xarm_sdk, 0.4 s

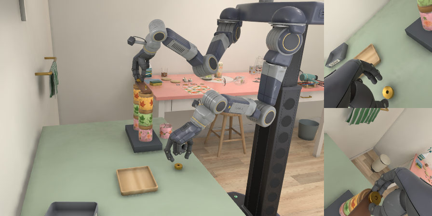R 579 -65 1074, 0 0 -100, 28 -96 0, 24, tips 15 27 124, 24 65 125, 7 66 125, -10 42 56, -22 42 51. L 505 269 853, -1 0 -100, -100 3 1, 41, tips 15 -19 124, 24 -75 125, 6 -75 125, -10 -41 66, -22 -39 60. Base. Camera 837 1118 1344, -28 -91 -32, -96 28 3
right.set_servo_cartesian([579.4, -64.5, 1073.7, 179.9, 0.0, 16.4])
right.set_gripper_position(210)
right.move_thumb(15.4, 26.8, 124.0)
right.move_index(24.2, 64.8, 125.1)
right.move_middle(6.7, 66.2, 124.5)
right.move_ring(-10.0, 41.7, 56.3)
right.move_little(-21.7, 41.5, 51.3)
left.set_servo_cartesian([504.5, 269.4, 852.9, 179.7, -0.2, -91.6])
left.set_gripper_position(367)
left.move_thumb(14.7, -18.6, 124.4)
left.move_index(23.8, -74.9, 125.1)
left.move_middle(5.9, -75.1, 125.3)
left.move_ring(-10.3, -40.5, 66.0)
left.move_little(-21.7, -39.1, 59.6)
base.move(0.0, 0.0, 0.0)

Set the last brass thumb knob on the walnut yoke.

right.set_servo_cartesian([577.9, -64.1, 1075.7, 180.2, 0.2, 61.8])
right.set_gripper_position(282)
right.move_thumb(14.4, 22.5, 124.0)
right.move_index(24.3, 68.9, 125.1)
right.move_middle(6.6, 70.5, 124.5)
right.move_ring(-10.1, 41.3, 56.2)
right.move_little(-21.0, 40.7, 52.1)
left.set_servo_cartesian([503.8, 269.0, 853.5, 179.7, -0.1, -91.6])
left.set_gripper_position(372)
left.move_thumb(15.0, -18.7, 124.4)
left.move_middle(5.9, -75.0, 125.5)
left.move_ring(-10.3, -40.5, 66.1)
left.move_little(-21.5, -38.7, 59.7)
